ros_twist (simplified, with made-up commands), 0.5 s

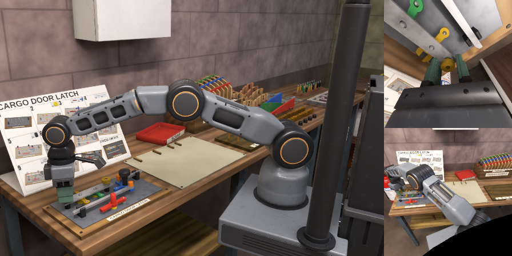R 593 306 53, -1 0 -100, -67 74 1, 33. Base. Camera -83 941 562, 40 -86 -33, -90 -43 3

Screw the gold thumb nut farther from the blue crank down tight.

twist: {linear: {x: 0.001, y: -0.001, z: 0.001}, angular: {x: 0.00, y: 0.00, z: 1.44}}
gripper: {position: 0.033}
cmd_vel: {linear: {x: 0.000, y: 0.000}, angular: {z: 0.000}}
